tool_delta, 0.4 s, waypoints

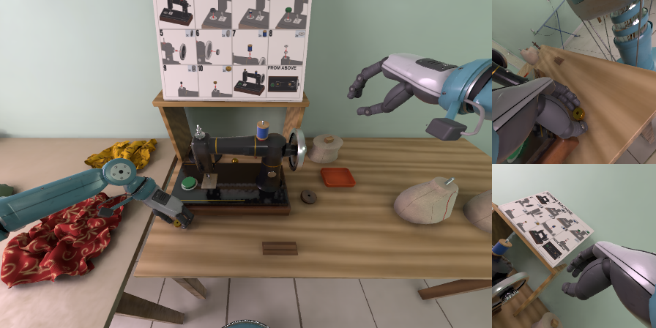R 236 172 348, -18 81 55, -25 -58 77, 22, tips 15 28 124, 23 65 126, 7 65 125. L -216 523 256, 0 100 0, -98 0 18, 35, tips 15 -22 124, 24 -72 125, 6 -72 125. Base. Head 0 46. Camera 539, 0 72 70, 100 0 0

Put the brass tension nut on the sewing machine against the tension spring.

R500500500i500500500m500500500 L500500500500500500486t500493500i500509500m500509500 B500500500
